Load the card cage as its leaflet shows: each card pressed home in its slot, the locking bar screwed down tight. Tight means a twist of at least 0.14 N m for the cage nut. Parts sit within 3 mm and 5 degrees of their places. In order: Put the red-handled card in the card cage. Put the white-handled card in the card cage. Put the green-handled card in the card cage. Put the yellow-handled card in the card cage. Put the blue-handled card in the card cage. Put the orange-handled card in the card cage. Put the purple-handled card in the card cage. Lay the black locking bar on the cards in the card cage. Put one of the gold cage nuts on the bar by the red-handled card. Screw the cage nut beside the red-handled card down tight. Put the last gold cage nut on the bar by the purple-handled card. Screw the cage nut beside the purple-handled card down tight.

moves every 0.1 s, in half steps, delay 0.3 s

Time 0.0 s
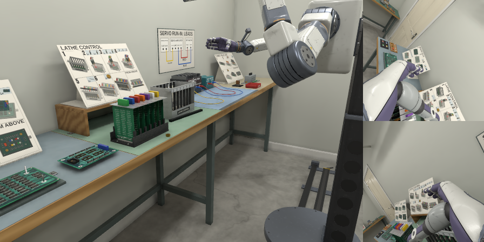C517 R548505618446516417419463545096t515488623i521606624m504606625r487607622l472604602e671497665 L506457477429517568567485573096t515512623i521394624m504394625r487393622l472396602e570515420

hold
B500501495
B500503482
B500507464
B500510449
B499512439
B498513435
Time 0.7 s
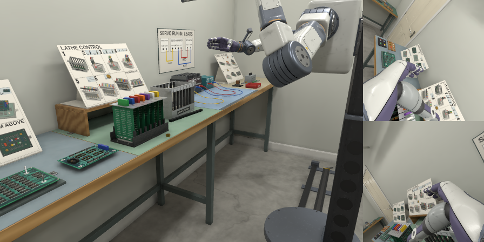C517 R551505621443516419421463548096t515488623i521606624m504606625r487607622l472604602e674497664 L504457482431517571569485571096t515512623i521394624m504394625r487393622l472396602e568515421

B498512436
B498511442
B498509453
B499506468
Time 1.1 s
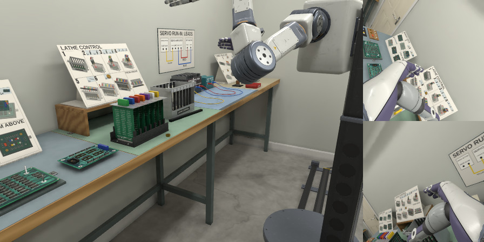C517 R570505636428516433432463564096t515488623i521606624m504606625r487607622l472604602e702497653 L496457510448517583582485555096t515512623i521394624m504394625r487393622l472396602e544515439

B499502486
hold
hold
hold
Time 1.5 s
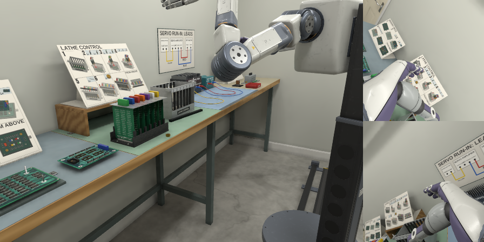C517 R581505643421516440439463570096t515488623i521606624m504606625r487607622l472604602e714497645 L494457525456517588588485546096t515512623i521394624m504394625r487393622l472396602e535515449

hold
hold
hold
hold
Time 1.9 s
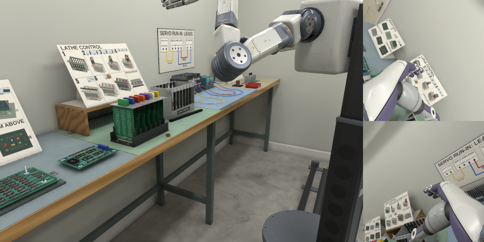C517 R581505642422516440439463570096t515488623i521606624m504606625r487607622l472604602e713497645 L494457524456517588587485546096t515512623i521394624m504394625r487393622l472396602e536515448

hold
Li498500500m500512501r500507501l500501500
Li496500500m500543488r500533498l502518507
Li495500500m501558464r502561474l505549500
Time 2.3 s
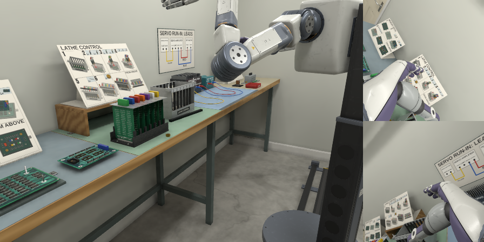C517 R581505642422516440439463570096t515488623i521606624m504606625r487607622l472604602e713497645 L494457524456517588588485546096t515512623i521394624m504394625r487393622l472396602e536515448

Lm502544455r502555453l507562474
Li498500500m502520465r504531452l505544455
Lm501505485r502507473l503515461
Lm500502493r500501491l501500480
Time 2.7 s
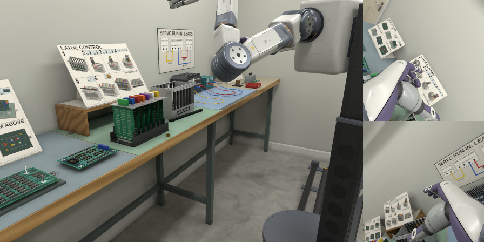C517 R581505642422516440439463570096t515488623i521606624m504606625r487607622l472604602e713497645 L494457524456517588588485546077t515512623i517395624m505446602r486444609l473432608e536515448

Lm500500495r500500494
R509498499 Ll501500496
R527494498499500498500 Lr500499497l500500498
R554486496501500497500
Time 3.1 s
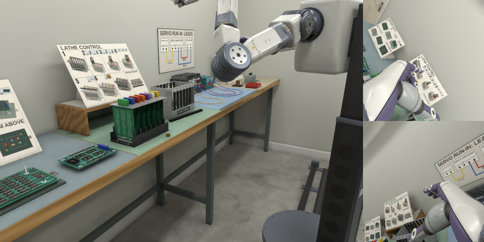C517 R581505642422516440439463570096t515488623i521606624m504606625r487607622l472604602e713497645 L494457524456517588588485546072t515512623i516395624m506456577r490460570l479461562e536515448

R581480496500502496500
R599474494501502495500
R607472492500502493500
R609472491500500493500
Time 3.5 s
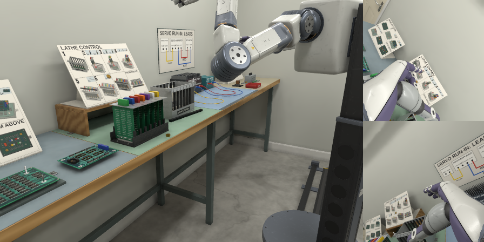C517 R588504642422517440439464570096t515488623i521606624m504606625r487607622l472604602e719495644 L494457524456517588588485546072t515512623i516395624m506456574r490460566l479461560e536515448

R607474492499500494500
R592478494499500494500
R561484496
R534492498
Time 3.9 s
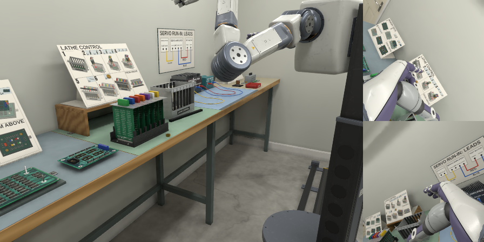C517 R613498640421521442438467571096t515488623i521606624m504606625r487607622l472604602e743485630 L494457524456517588588485546072t515512623i516395624m506456574r490459566l479461560e536515448

R521496499
R519496500501500497500
R516496500e512500486
R512496500500500500500e508494493
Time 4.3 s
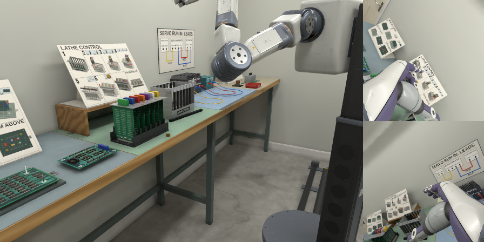C517 R622495640422522442438468572096t515488623i521606624m504606625r487607622l472604602e750486624 L494457524456517588588485546072t515512623i516395624m506456574r490459566l479461560e536515448

R506496499e502494496
Re502498499
hold
hold
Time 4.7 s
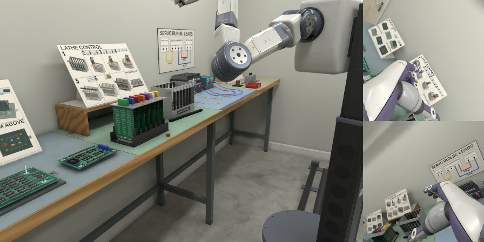C517 R625495640422523442438469572096t515488623i521606624m504606625r487607622l472604602e753486621 L494457524456517588588485546072t515512623i516395624m506456574r490459566l479461560e536515448

hold
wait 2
L498502504497502499500
L494506510494502501500
L491510517488504503500e494496506
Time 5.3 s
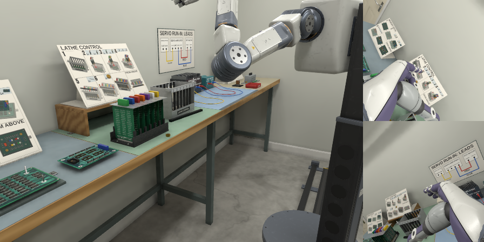C517 R625495640422523442438469572096t515488623i521606624m504606625r487607622l472604602e753486621 L494457524456517588588485546072t515512623i516395624m506456574r490459566l479461560e536515448

L488514523483506503500e492494510
L485516530479508503500e488492512
L484522535474510504500e488488512
L481526539469512507500e487486513
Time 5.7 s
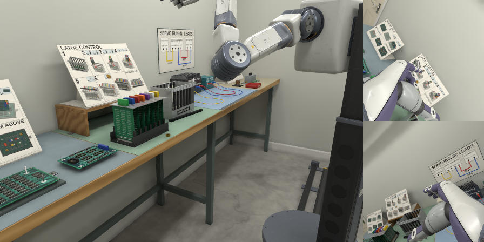C517 R625495640422523442438469572096t515488623i521606624m504606625r487607622l472604602e753486621 L493459527458522588589489545072t515512623i516395624m506456574r490459566l479461560e535515449

L479532543465514507500e487484510
L477536544460514507500e486482511
L475542543458514509500e487480513
L472548542454516509500e485480514
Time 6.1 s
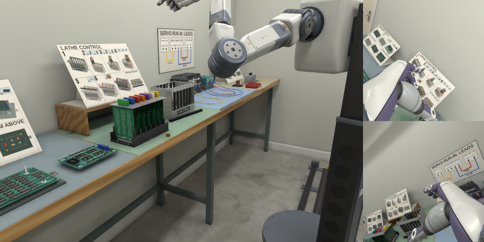C517 R625495640422523442438469572096t515488623i521606624m504606625r487607622l472604602e753486621 L489465535464540585592502538072t515512623i516394624m506456574r490459566l479461560e532512451

L470552539451516511500e486478511
L467556534449518512500e487476513
L465560528446518511500e489478509
L463564520443516511500e490474506
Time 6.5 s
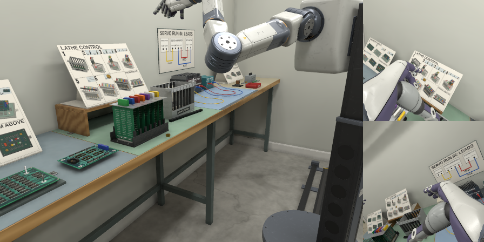C517 R625495640422523442438469572096t515488623i521606624m504606625r487607622l472604602e753486621 L485474542469560574595516527072t515512623i516394624m506456574r490459566l479461560e530508453

L461568512442516512500e491474505
L457570502442516512500e492474502
L455570492441516510500e494474501
L453570479441516510500e496474498
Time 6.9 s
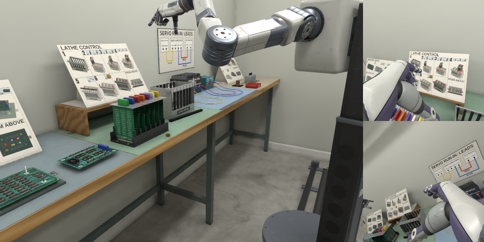C517 R625495640422523442438468572096t515488623i521606624m504606625r487607622l472604602e753486621 L476489546471584546595531503072t515512623i516394624m506456574r490459566l479461560e527502455

L455570471441516507500e498472497
L455570459443514506500e500476496
L456564454445512505500e502480492
L457560447446512504500e502480492
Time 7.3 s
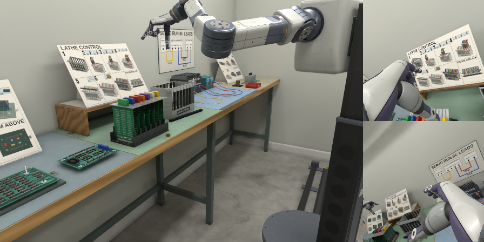C517 R625495640422523442438469572096t515488623i521606624m504606625r487607622l472604602e753486621 L467504542469594512592533479072t515512623i516394624m506456574r490459566l479461560e526497455

L459554443450512502500e502480492
L461550439452510501500e502482492
L467544441455508499500e502486492
L472540442460508499500e504488491
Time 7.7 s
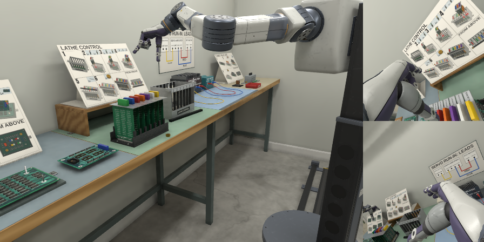C517 R625495640422523442438469572096t515488623i521606624m504606625r487607622l472604602e753486621 L458516530466592480588524460072t515512623i516394624m506456574r490459566l479461560e527493454

L474534445466506497500e503490489
L479530450471506499500
L484524458476504498500
L488520465480504498500
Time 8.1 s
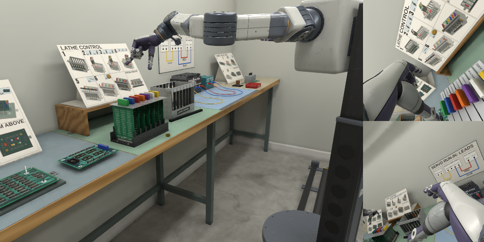C517 R625495640422523442438469572096t515488623i521606624m504606625r487607622l472604602e753486621 L452524517465583456586510450072t515512623i516394624m506456574r490459566l479461560e527490452

L490512476485502498500
L495508484
L499504494
hold
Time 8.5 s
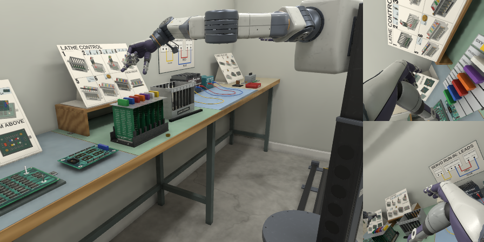C517 R625495640422523442438469572096t515488623i521606624m504606625r487607622l472604602e753486621 L449527510465577446585502447072t515512623i516394624m506456574r490459566l479461560e528490451

L500500500500500500500
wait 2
L500520500t500492502i500507502
L500540500t500488501i500511501
L502558499t500489501i500512501
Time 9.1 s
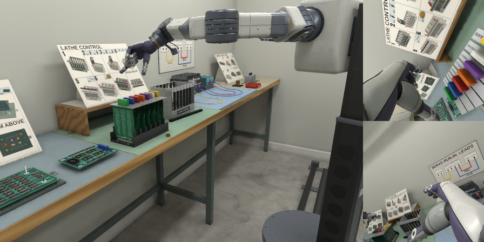C517 R625495640422523442438469572096t515488623i521606624m504606625r487607622l472604602e753486621 L449528508465576445585500447072t515512623i516394624m506456574r490459566l479461560e528490451

L500564500500502500500t500489500i500512500
L500568500t500496501i500505501
L502568499t501479500i501521500m500500498r500500498l500500498
L502558499t500497500i500503500m500501500r500501500l501500500
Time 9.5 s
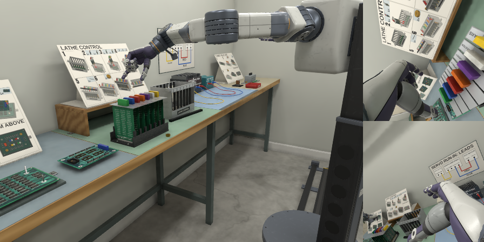C517 R625495640422523442438469572096t515488623i521606624m504606625r487607622l472604602e753486621 L449536508465576445585500447054t515500625i516407625m506456574r490459566l479461560e528491451

L500550500t499501499i499499499
L500542500t499506499m500500501r500500501l500500501
L500536500
L500522500
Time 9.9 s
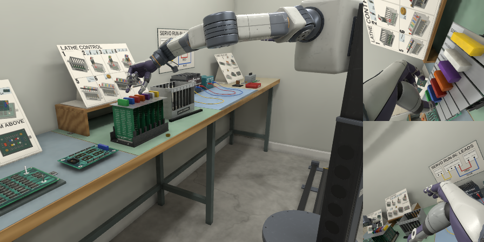C517 R625495640422523442438469572096t515488623i521606624m504606625r487607622l472604602e753486621 L449548508465575445584500446033t516487625i516422626m506456573r490460565l479461559e528493452

hold
hold
hold
L502498499t500487500i500512500
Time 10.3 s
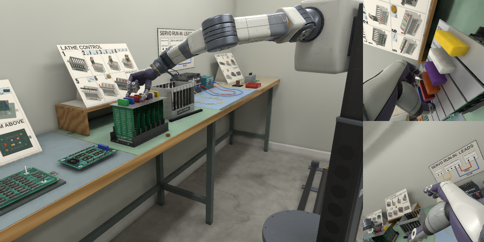C517 R625495640422523442438469572096t515488623i521606624m504606625r487607622l472604602e753486621 L449555508465576445584500446043t515493624i515414625m506456574r490460566l479461560e527495453

L502498496497498499500
Lt500488500i500512500
L500500500500500500500t500495500i500501500
Lt501490498i502515497m500500499r500500498l500500499
Lt503475494i504528493m500500497r500500497l501500497
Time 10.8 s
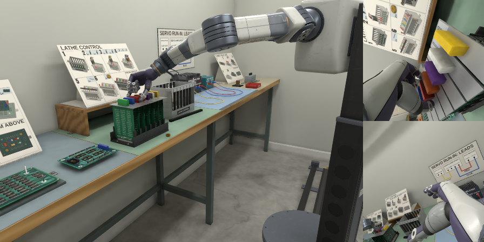C517 R625495640422523442438469572096t515488623i521606624m504606625r487607622l472604602e753486621 L449555508465575444585500447030t515484624i515422626m506456574r490460566l479461560e527495453

Lt504465489i505538487r500500497
Lt503465489i504536488m500500497r500500497l501499497
Lt503462487i503537486m500500497r500500497l501500498
L501498502m500500497r500500497l500500498
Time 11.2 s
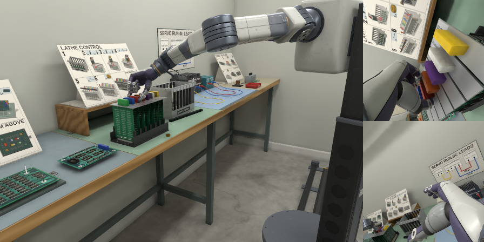C517 R625495640422523442438469572096t515488623i521606624m504606625r487607622l472604602e753486621 L449555508465575444585500447027t515482624i515425625m506456573r490460565l479461559e527495453

L502478499i507537487m500500497r500500497l500500498
L502454499
L503430498m500500497r500499497l500499498
L504412500t503464488m500500497l500499498
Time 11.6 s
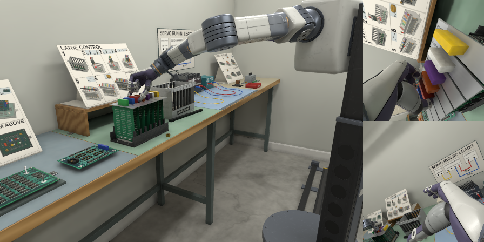C517 R625495640422523442438469572096t515488623i521606624m504606625r487607622l472604602e753486621 L450555508465575444585499447026t515482624i514426625m506456569r490460561l479460555e527495453

L503400501i506536487m500500497l500499498
L500390500t502465489i506535488m500499498r499499498
L500386500
L501382502t508465488i495537486m500499499r500499499l500499499
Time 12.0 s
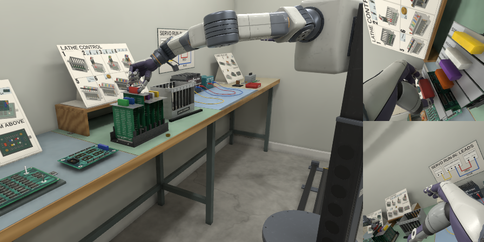C517 R625495640422523442438469572096t515488623i521606624m504606625r487607622l472604602e753486621 L450540508465575444584500446026t516482624i514425625m506456565r490459558l479459552e529490450

L504384507
L508392521i506535487r500498499e481500530
L517428555t502465489i506534488e470508551
L527462589t501466490i506533489
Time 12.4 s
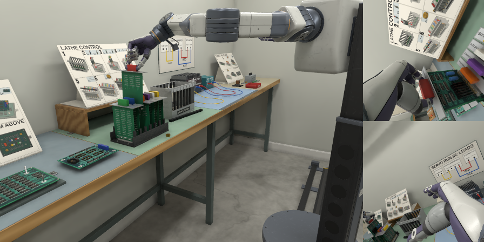C517 R624495640422523442438469572096t515488623i521606624m504606625r487607622l472604602e753486621 L450517508465575444585500447027t515482624i514426625m506455563r490458556l478458551e528489451

L533490610t501467490
L537498616t500467490
L536500614t501465489i503535488
L536498611t502463487i503537486
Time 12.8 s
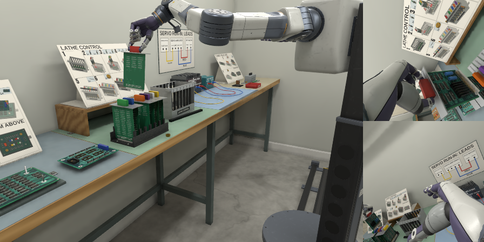C517 R625495639422523442438469572096t515488623i521606624m504606625r487607622l472604602e753486621 L454505520465576445584500446027t517482624i516425625m506455563r490457556l478458551e522492464

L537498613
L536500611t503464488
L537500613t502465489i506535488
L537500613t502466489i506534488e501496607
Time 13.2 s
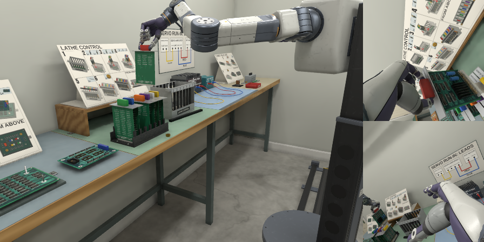C517 R624495640422523442438469572096t515488623i521606624m504606625r487607622l472604602e753486621 L461505543465575444585500447027t515482624i514425625m506455563r490457556l478458551e517495484

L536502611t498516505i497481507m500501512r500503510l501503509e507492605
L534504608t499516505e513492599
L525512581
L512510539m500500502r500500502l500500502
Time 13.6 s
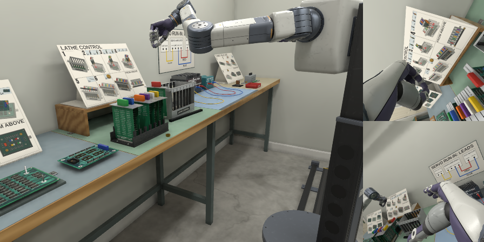C517 R625495640422523442438469572096t515488623i521606624m504606625r487607622l472604602e753486621 L469505566465575444585499447000t516460619i518450619m506455563r490457556l478458551e517495506

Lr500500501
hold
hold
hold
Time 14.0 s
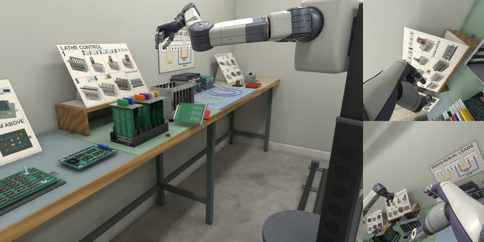C517 R625495640422523442438469572096t515488623i521606624m504606625r487607622l472604602e753486621 L473506579465575444585500447016t515475624i515431625m506456574r490460565l479461560e519495515

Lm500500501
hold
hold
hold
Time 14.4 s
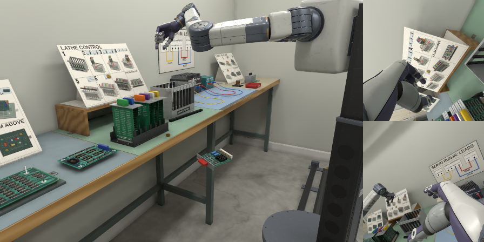C517 R625495640422523442438469572096t515488623i521606624m504606625r487607622l472604602e753486621 L473506579465575444585500447017t515476624i515431625m506457574r490460566l479461560e519495515

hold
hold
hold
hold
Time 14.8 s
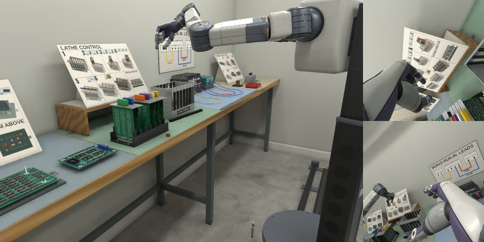C517 R625495640422523442438469572096t515488623i521606624m504606625r487607622l472604602e753486621 L473506579465575444585500447017t515476624i515431625m506457575r490460566l479461560e519495515

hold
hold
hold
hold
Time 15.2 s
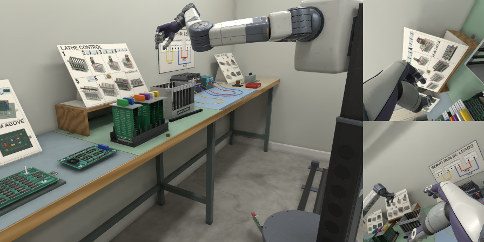C517 R625495640422523442438469572096t515488623i521606624m504606625r487607622l472604602e753486621 L473506579465575444585500447017t515476624i515431625m506457575r490460566l479461560e519495515

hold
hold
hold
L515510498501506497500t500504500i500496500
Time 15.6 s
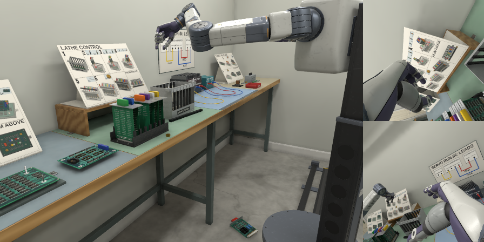C517 R625495640422523442438469572096t515488623i521606624m504606625r487607622l472604602e753486621 L473506579465575444585500447017t515476624i515431625m506457575r490460566l479461560e519495515

L533524497500514496500t500516500i500484500
L555540490499526491500t500521500i500480500
L570548488500532488500i500484500
L578554486502536487500
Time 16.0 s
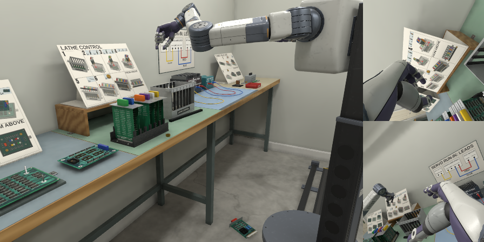C517 R625495640422523442438469572096t515488623i521606624m504606625r487607622l472604602e753486621 L474507579464576445583499444020t515477624i515429626m506457575r490460566l479461560e518497513

L581556487502536487500
L582558488501538486500
L582558488499538487500
L579558488499538487500
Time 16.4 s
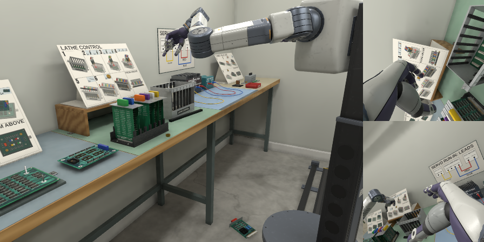C517 R625495640422523442438469572096t515488623i521606624m504606625r487607622l472604602e753486621 L488517577458579454568494427048t515497624i515410626m506457575r490460566l479461560e518504502

L581558487501536486500e504514449
L579558488501536486500
L581558487501536486500
L579560488501538486500
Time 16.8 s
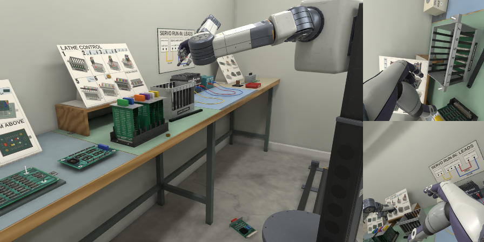C517 R625495640422523442438469572096t515488623i521606624m504606625r487607622l472604602e753486621 L502528575455582464549489413049t515497624i515410626m506457575r490460566l479461560e519508494

L581562487501538486500
L581564484501538486500
L581564484501536486500
L580568482501536486500
